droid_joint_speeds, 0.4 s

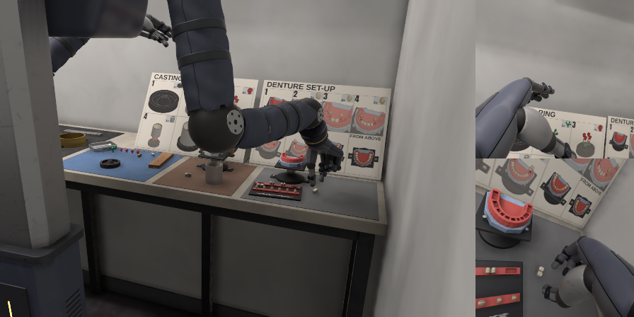R joints -15 12 27 98 14 -53 5, 386 -474 48, 0 0 -100, 88 -47 0, 16, tips 15 25 124, 16 69 125, 6 43 74, -10 40 66, -21 39 60. L joints 16 13 -21 122 16 -56 60, 561 35 395, 39 -74 -55, -92 -26 -29, 96, tips 15 12 123, 21 -106 124, 4 -106 125, -13 -107 122, -28 -104 102. Torso joints 929. Base. Camera -594 -497 410, 92 23 -31, 25 -97 3

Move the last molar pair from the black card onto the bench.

[-0.02, -0.25, -0.20, 0.31, -0.73, -0.25, 0.80, 0.83, 0.000, 0.000, 0.000, 0.000, 0.000, 0.000, 0.000, 0.000, 0.000, 0.000, 0.000, 0.000, 0.000, 0.000, 0.000, 0.00, -0.01, -0.01, 0.00, -0.01, 0.00, 0.00, 0.00, 0.000, 0.000, 0.000, 0.000, 0.000, 0.000, 0.000, 0.000, 0.000, 0.000, 0.000, 0.000, 0.000, 0.000, 0.000, 0.001, 0.000, 0.000, 0.000]
